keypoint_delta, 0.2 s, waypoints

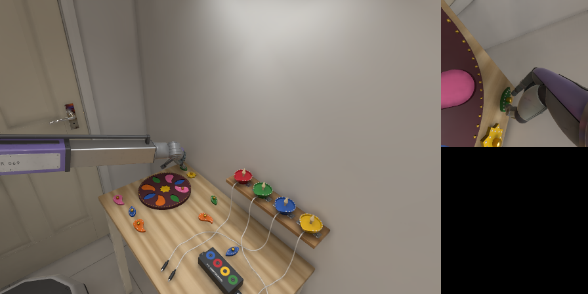R -146 797 1080, 44 86 25, -49 0 87, 8, tips 15 28 122, 15 66 123, 6 37 87, -8 32 78, -19 32 70. Base. Camera 825, 4 53 85, 100 -8 0

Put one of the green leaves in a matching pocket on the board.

R502505501499500504503500497t500500499i500499500m500500500r500500500l501500500
